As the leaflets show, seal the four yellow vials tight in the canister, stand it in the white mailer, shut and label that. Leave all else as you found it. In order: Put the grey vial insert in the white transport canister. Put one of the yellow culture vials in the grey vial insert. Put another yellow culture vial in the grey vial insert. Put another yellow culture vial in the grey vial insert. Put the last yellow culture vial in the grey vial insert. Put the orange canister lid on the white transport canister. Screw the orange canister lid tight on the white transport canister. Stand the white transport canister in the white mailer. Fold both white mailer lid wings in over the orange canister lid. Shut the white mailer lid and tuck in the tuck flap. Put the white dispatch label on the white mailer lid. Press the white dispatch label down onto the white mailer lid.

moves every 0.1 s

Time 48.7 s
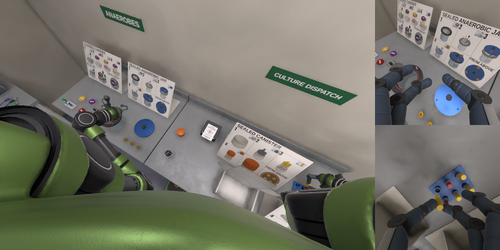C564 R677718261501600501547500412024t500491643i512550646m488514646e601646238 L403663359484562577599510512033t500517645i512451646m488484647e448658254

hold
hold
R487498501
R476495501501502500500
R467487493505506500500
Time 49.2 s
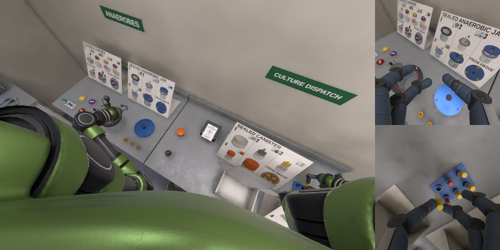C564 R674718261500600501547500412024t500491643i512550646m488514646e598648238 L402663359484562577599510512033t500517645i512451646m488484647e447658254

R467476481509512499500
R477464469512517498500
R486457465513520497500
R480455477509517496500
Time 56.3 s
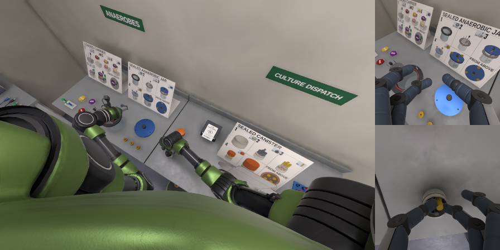C564 R470731315508599489589488456024t500491643i512549646m488514646e539655252 L403663359484562577599510512033t500517645i512451646m488484647e448658254

R500500499m500503500
hold
Rt500496500
Rt500496501
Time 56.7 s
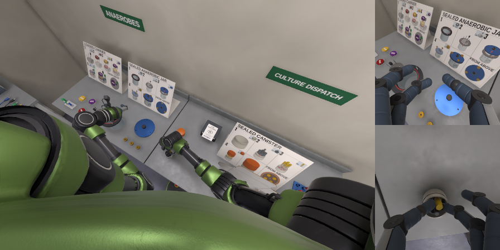C564 R470732315508599489589488456028t500488642i512549646m488516646e539655252 L403663359484562577599510512033t500517645i512451646m488484647e448658254

Rt500497502
Rm500500501
Rt500498502
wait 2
Rt500498501
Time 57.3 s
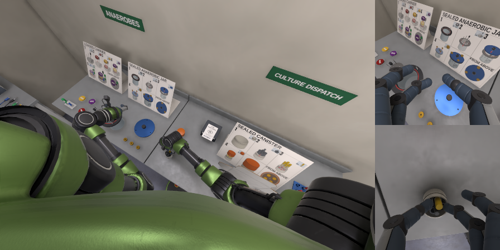C564 R470732315508599489589488456032t500484645i512549646m488517647e539655252 L403663359484562577599510512033t500517645i512451646m488484647e448658254

Rt500497501
Rt500496502
hold
R501498499t500496501
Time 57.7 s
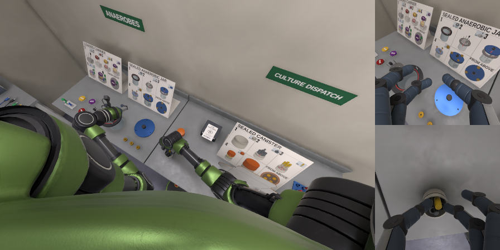C564 R469731315508599490589489456034t500483646i512549646m488517647e539655252 L403663359484562577599510512033t500517645i512451646m488484647e448658254

R502488498
R505476498501499499500t500498500
R520467496505498495500t500501499
R539465493510497489500t500503499
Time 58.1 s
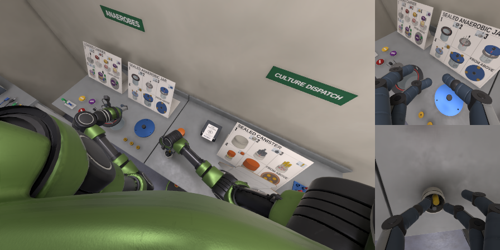C564 R471726315509599491589488456036t500480646i512549646m488517647e541655250 L403663359484562577599510512033t500517645i512451646m488484647e449658254

R556469491513498484500
R567473491514499482500
R572477493513501481500
R574479494511502481500
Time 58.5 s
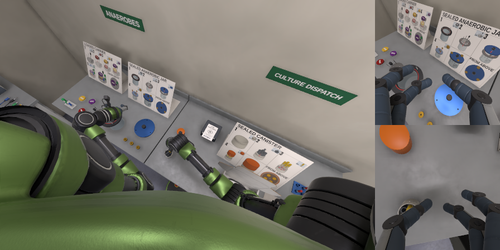C564 R486718313523597503588481456034t500482645i512549646m488517647e551658240 L403663359484562577599510512033t500517645i512451646m488484647e448658254

R575480497508502482500
R574479498505502483500
R574478500501502484500
R574477501499503484500
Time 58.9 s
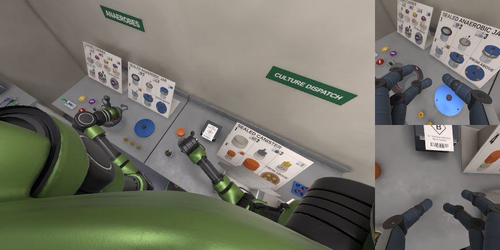C564 R512711312542590510581468452034t500482645i512549646m488517647e558658232 L403663359484562577599510512033t500517645i512451646m488484647e448658254

R574476502496503485500
R574476503494503486500
R574475503493502487500
R574475502491502488500
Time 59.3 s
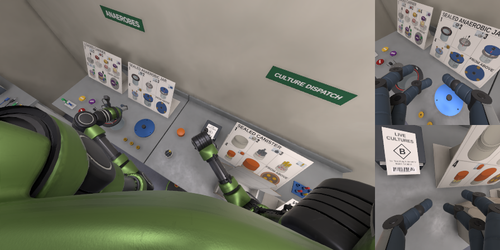C564 R535704313555584504574454451034t500482645i512549646m488517647e560658228 L403663359484562577599510512033t500517645i512451646m488484647e448658254

R574475500490501489500
R574476498490500489500
R574477495489499490500
R574478493489498490500
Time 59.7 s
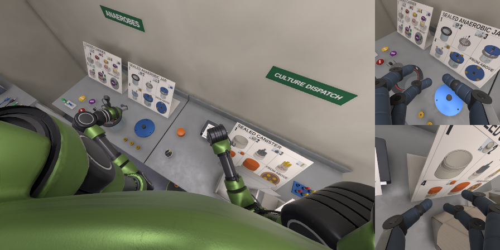C564 R558696313564577496568441456034t500482645i512549646m488517647e558657226 L403663359484562577599510512033t500517645i512451646m488484647e448658254

R574478490489498491500
R574479488489497492500
R574481484489496492500
R574483480489494493500
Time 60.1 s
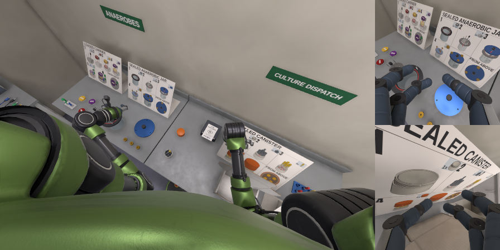C564 R580689310570571489564431466034t500482645i512549646m488517647e556657226 L403663359484562577599510512033t500517645i512451646m488484647e448658254

R573484476490493494500
R572486472490492494500
R571488469491490495500
R570490465491489496500
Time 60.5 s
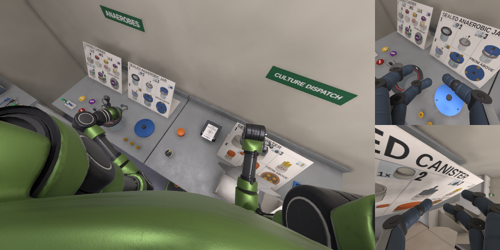C564 R602685302575565488562425478034t500482645i512549646m488517647e553657223 L403663359484562577599510512033t500517645i512451646m488484647e448658254

R569492462492488497500
R567494459493487497500
R566496457493486498500
R565497455493485499500
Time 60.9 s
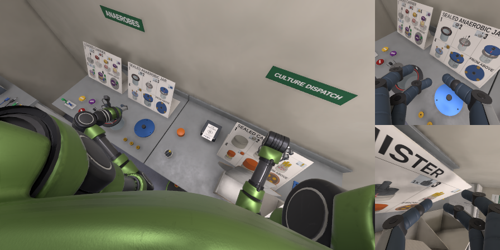C564 R623683290578562493562422492034t500482645i512549646m488517647e548657222 L403663359484562577599510512033t500517645i512451646m488484647e448658254

R565498453493485500500
R564500451493484500500
R563502450493483501500
R562503449493482502500
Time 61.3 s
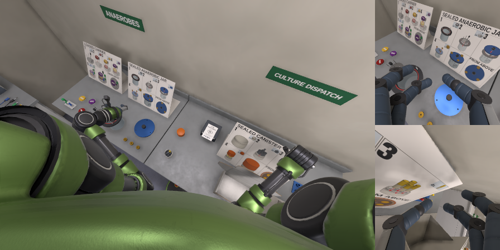C564 R642682276578563501562422508034t500482645i512549646m488517647e544657226 L403663359484562577599510512033t500517645i512451646m488484647e448658254

R562505448493481504500
R561507447493480505500
R560509446492479506500
R558511447492478507500
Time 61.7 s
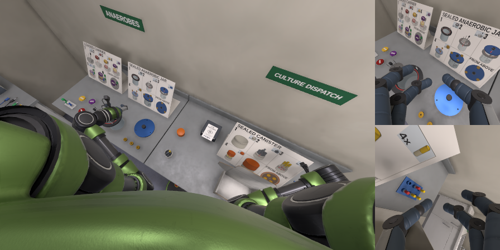C564 R660684261573567512562427527034t500482645i512549646m488517647e552658234 L403663359484562577599510512033t500517645i512451646m488484647e448658254

R553513450491477509500
R548515454491477510500
R541516460490478511500
R534517466489479512500
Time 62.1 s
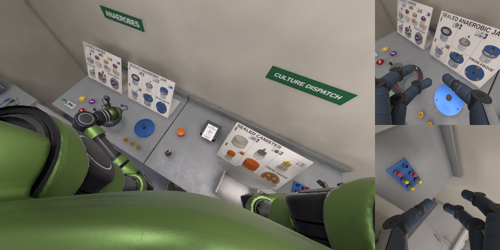C564 R674688249564574522560435546034t500482645i512549646m488517647e568657236 L403663359484562577599510512033t500517645i512451646m488484647e448658255

R527518474489479512500
R520520481488480513500
R514521487488480513500
R510522492487481514500
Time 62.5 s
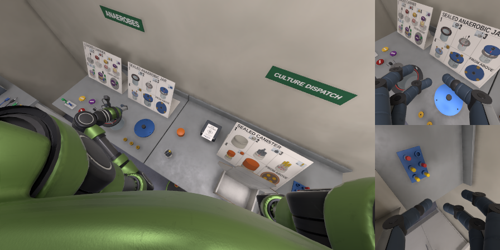C564 R682695241546585525555451568034t500482645i512549646m488517647e582654236 L403663359484562577599510512033t500517645i512451646m488484647e448658255

R505523496487481514500
R502524500486481514500
R498525504486481514500
R495526507486481514500
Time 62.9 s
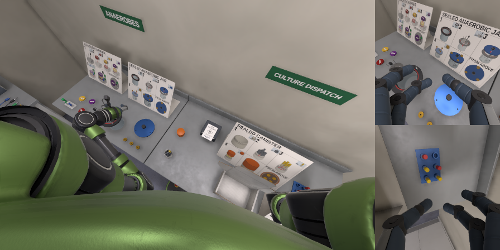C564 R683703240528594520545469584034t500482645i512549646m488517647e590651237 L403663359484562577599510512033t500517645i512451646m488484647e448658255

R492528510486482514500
R489529512486482513500
R487531514487482513500
R486532515488482512500
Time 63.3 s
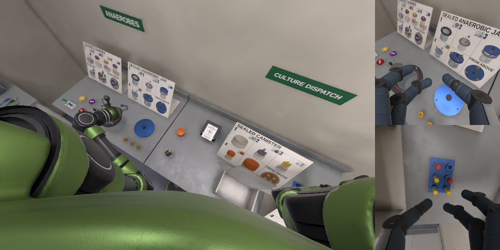C564 R681711243512599511533486593034t500482645i512549646m488517647e595649241 L403663359484562577599510512033t500517645i512451646m488484647e448658255

R487531514490484510500
R489528510492487507500
R493518506495491504500
hold
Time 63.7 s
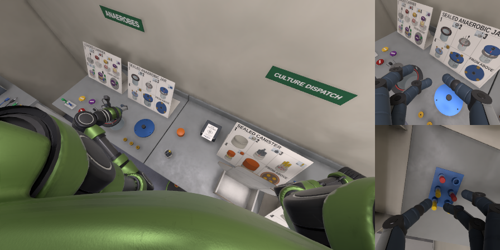C564 R677721247500600500516500599034t500482645i512549646m488517647e597647245 L403663359484562577599510512033t500517645i512451646m488484647e447658254

R498503500
hold
hold
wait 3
R498499500
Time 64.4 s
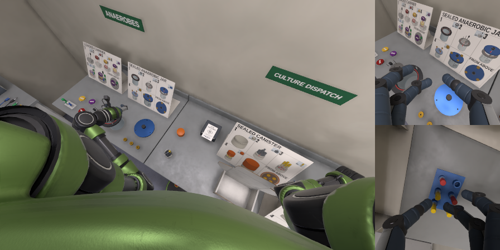C564 R677722247500600499515501599034t500482645i512549646m488517647e598647245 L403663359484562577599510512033t500517645i512451646m488484647e448658254

hold
hold
R498499499
hold
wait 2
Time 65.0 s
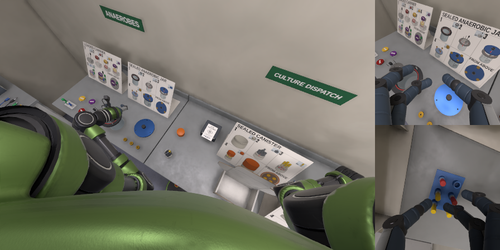C564 R676722247500600500515501599034t500482645i512549646m488517647e597647245 L403663359484562577599510512033t500517645i512451646m488484647e448658254

R499506499
R500513500
R500519500501500500500
R500520500
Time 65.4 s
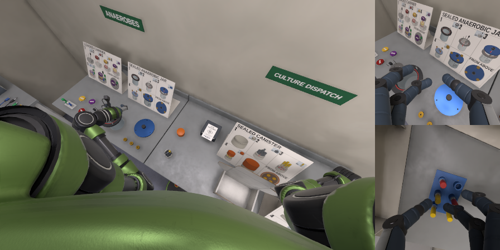C564 R676726247500600500515500599034t500482645i512549646m488517647e598647245 L403663359484562577599510512033t500517645i512451646m488484647e448658254

R500519499
R499516499
R499511499
hold
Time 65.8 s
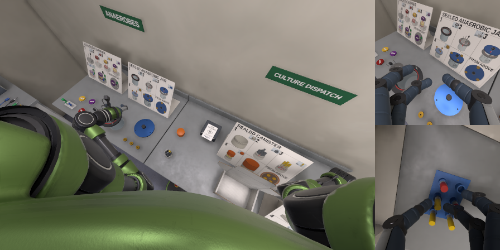C564 R676731247500600500515500599034t500482645i512549646m488517647e600646246 L403663359484562577599510512033t500517645i512451646m488484647e447658254

hold
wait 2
Rt500502501m500498500
Rt500505499m500495498
Rt500506498m500495498
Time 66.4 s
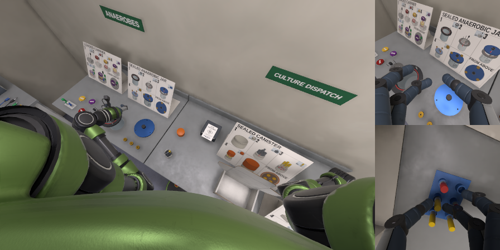C564 R676732247500600500515500599031t500484646i512549646m488515646e600646246 L403663359484562577599510512033t500517645i512451646m488484647e448658254

Rt500506498m500495498
Rt500505499m500495498
Rt500505499m500495498
Rt500505499
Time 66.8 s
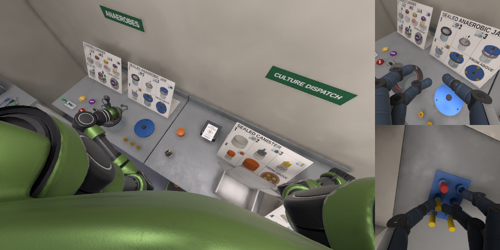C564 R676732247500600500515500599025t500489644i512549646m488512645e600646246 L403663359484562577599510512033t500517645i512451646m488484647e448658254

hold
Rm500495498
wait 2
R499490499
R499481499
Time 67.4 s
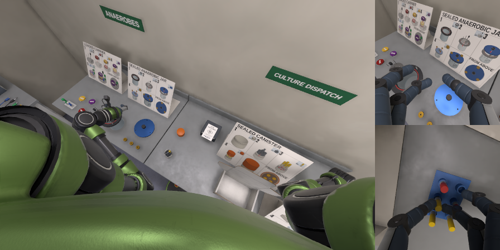C564 R676731247500600500515500599024t500490645i512549646m488513645e600646246 L403663359484562577599510512033t500517645i512451646m488484647e448658254

R499470499
R499465499
R499467500
R499473500
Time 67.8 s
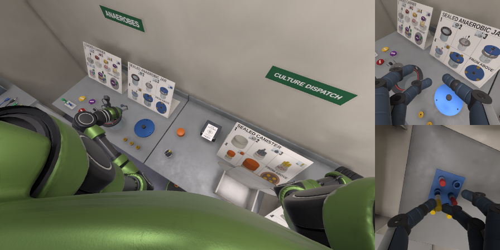C564 R677722247500600500515500599024t500490645i512549646m488513645e597647245 L403663359484562577599510512033t500517645i512451646m488484647e448658254

R498483499
R499490499
hold
hold
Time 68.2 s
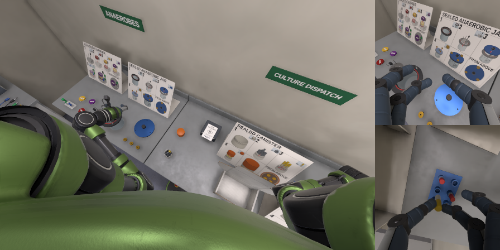C564 R676718247500600500515500599024t500490645i512549646m488513645e596648245 L403663359484562577599510512033t500517645i512451646m488484647e448658254

hold
hold
R489499505
R481498512502500500500
R484497529508499501500
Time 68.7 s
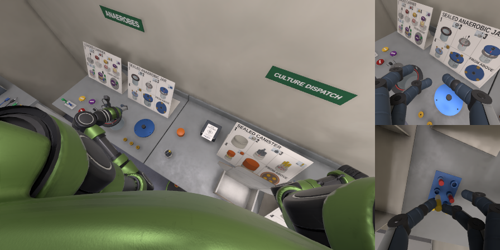C564 R675718248500600500515500599024t500490645i512549646m488513645e594649245 L403663359484562577599510512033t500517645i512451646m488484647e447658254

R497494544514498503500
R518493554519497504500
R534493558521497506500
R542494559521497506500
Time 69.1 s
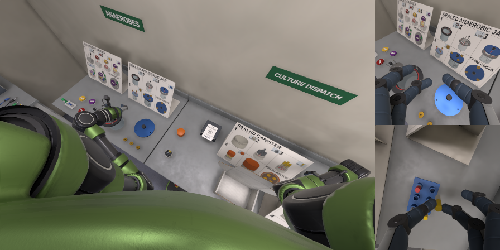C564 R677716263496599516513484598024t500490645i512549646m488513645e600646248 L403663359484562577599510512033t500517645i512451646m488484647e448658254

R542495562521497507500
R531496566520498507500
R516497569518498507500
R495498569514500507500
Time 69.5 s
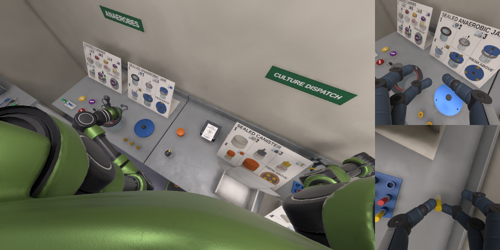C564 R687716284488592536512465593024t500490645i512549646m488513645e618631255 L402663359484562577599510512033t500517645i512451646m488484647e447658254

R476500567510500507500
R460502563507501507500
R451503559504502506500
R444504554502502506500
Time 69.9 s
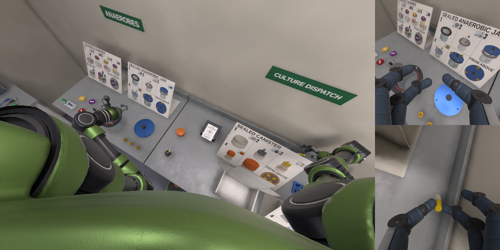C564 R679716304482588544515458589024t500490645i512549646m488513645e618628262 L402663359484562577599510512033t500517645i512451646m488484647e447658254

R440504550501502505500
R437504547500502505500
R436504545500503505500
R434504543499503505500
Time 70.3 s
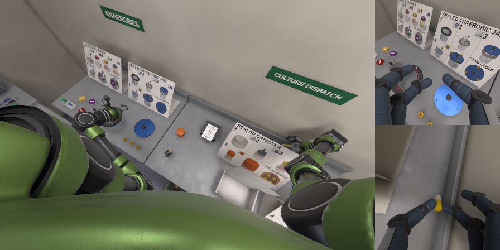C564 R663718318479587545519458589024t500490645i512549646m488513645e606636266 L403663359484562577599510512033t500517645i512451646m488484647e448658254

R434504542499503504500
R433503541499503504500
R433503540499503504500
R432503539498504503500
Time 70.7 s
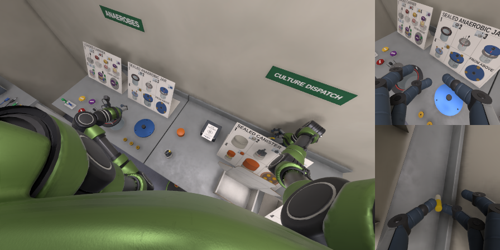C564 R641719333477586545524461589024t500490645i512549646m488513645e595642269 L403663359484562577599510512033t500517645i512451646m488484647e448658254

R432503539498504503500
R432502539498504503500
R432502539498504503500
R431502538498505502500
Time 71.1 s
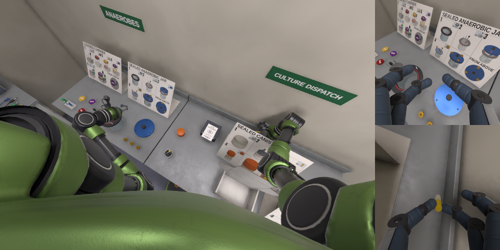C564 R620720345476587543529464589024t500490645i512549646m488513645e586645272 L403663359484562577599510512033t500517645i512451646m488484647e448658254

R431501539498505502500
R432500539498506502500
R432499539499506501500
R432499539499506501500
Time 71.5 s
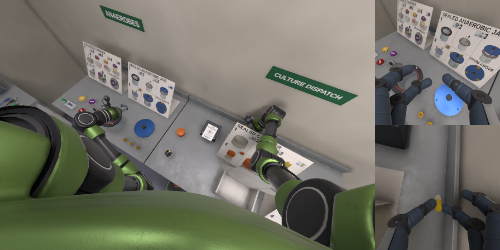C564 R600721357477588542535467588024t500490645i512549646m488513645e578645275 L403663359484562577599510512033t500517645i512451646m488484647e448658254

R432498539499507500500
R432497538499507500500
R431497538499508499500
R430496536498508499500
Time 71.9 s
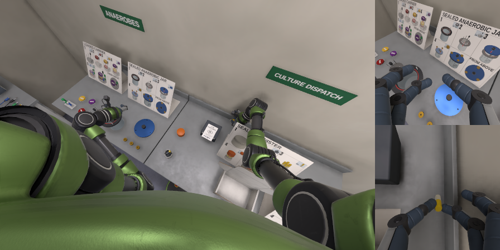C564 R582720368481588543541468585024t500490645i512549646m488513645e571644281 L403663359484562577599510512033t500517645i512451646m488484647e448658254

R429496535498508499500
R428494533498508498500
R427494529498508498500
R425492523498507497500
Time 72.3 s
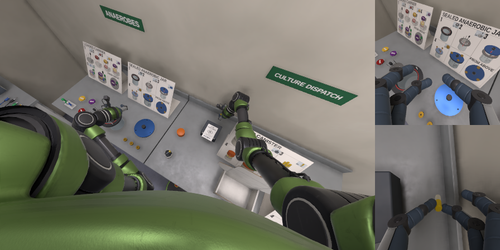C564 R558719380487590542548469582024t500490645i512549646m488513645e563640289 L403663359484562577599510512033t500517645i512451646m488484647e448658254

R424492517497507496500
R423491508497506496500
R423490499496505496500
R424491487495503496500
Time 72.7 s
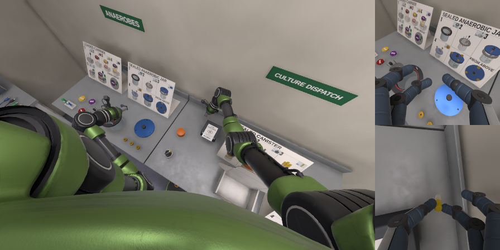C564 R535717385494592539552470580024t500490645i512549646m488513645e552637293 L403663358484562577599510512033t500517645i512451646m488484647e448658254

R427491478494502496500
R431492467493500496500
R436493458492498497500
R440493451492497498500
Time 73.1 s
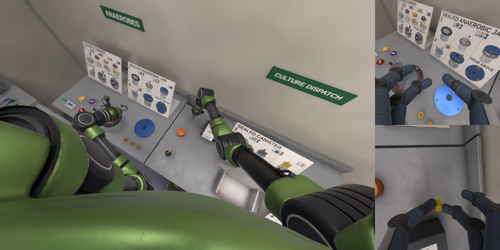C564 R513715377499595533552473581024t500490645i512549646m488513645e542638291 L403663358484562577599510512033t500517645i512451646m488484647e448658254

R444495446491496498500
R447495443491495498500
R450496440491494498500
R452496438491494498500
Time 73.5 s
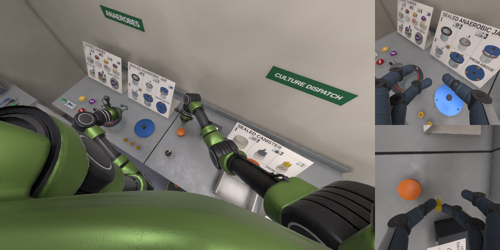C564 R497714363500597525548478585024t500490645i512549646m488513645e536642283 L403663359484562577599510512033t500517645i512451646m488484647e448658254

R455498436491493499500
R457499435491493499500
R458499434491493499500
R460500433490493499500
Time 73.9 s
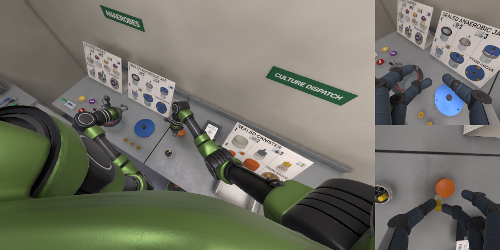C564 R482713341500599515541486590024t500490645i512549646m488513645e533646274 L403663359484562577599510512033t500517645i512451646m488484647e449658254

R461501433490493499500
R463504434490493500500
R466507438491493500500
R473510448493494500500
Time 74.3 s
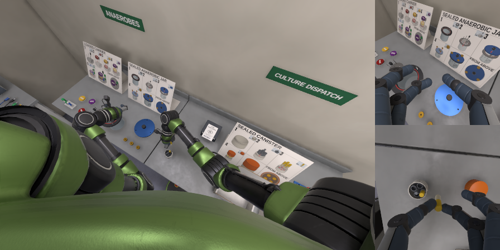C564 R470714321500600505534495594024t500490645i512549646m488513645e529648268 L403663359484562577599510512033t500517645i512451646m488484647e449658254

R481512461495496500500
R489509476
hold
R499502495
